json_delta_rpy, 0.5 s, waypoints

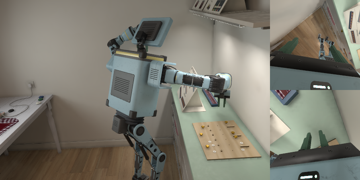R 449 -450 877, 0 0 -100, 43 -90 0, 27. L 382 342 1246, 0 0 -100, 0 -100 0, 110. Base. Camera -961 -1207 1670, 57 73 -37, 76 -64 -10

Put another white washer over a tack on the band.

{"right": {"position": {"x": -2.1, "y": -3.6, "z": -0.5}, "rotation": {"roll": 0.1, "pitch": -0.1, "yaw": -0.1}}, "left": {"position": {"x": -2.6, "y": -4.3, "z": 2.1}, "rotation": {"roll": 0.2, "pitch": -0.1, "yaw": 0.0}}, "base": {"forward": -42.1, "left": -54.9, "turn_left": -11.3}}
